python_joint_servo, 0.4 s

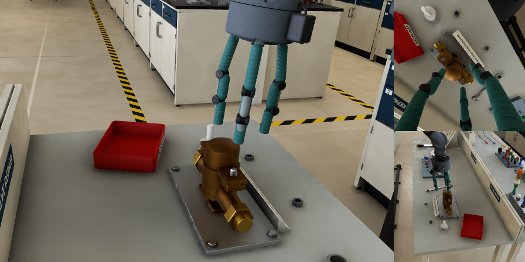R joints -14 0 32 106 -11 41 -90, 595 131 149, 10 3 -99, -99 -6 -10, 71. Torso joints 812. Camera 837 646 396, -28 -86 -42, -96 29 6
arm.servo_j([-0.243, 0.006, 0.560, 1.858, -0.184, 0.718, -1.579])
arm.gripper.move(0.071)
torso.move(0.812)

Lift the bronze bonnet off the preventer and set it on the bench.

arm.servo_j([-0.223, 0.003, 0.712, 1.564, -0.279, 1.009, -1.621])
